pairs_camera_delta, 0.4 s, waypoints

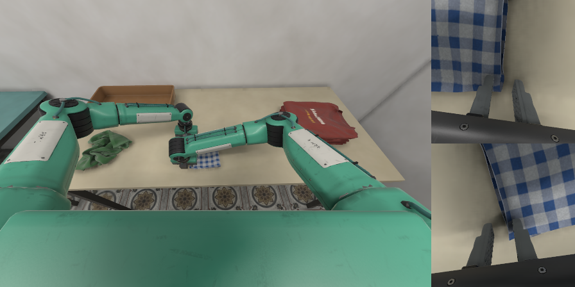R -139 107 734, 1 42 91, 100 0 -1, 26. L -148 6 802, 0 70 71, -100 -1 0, 26. Base. Head 0 55. Camera 1485, 0 -57 -82

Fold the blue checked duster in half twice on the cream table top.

R: position x=-20 y=-9 z=-12 rotation rx=+0.1 ry=-0.1 rz=+0.1 | L: position x=-20 y=-9 z=-12 rotation rx=+0.0 ry=-0.1 rz=+0.0 | base forward=+0 left=+0 turn_left=+0.0
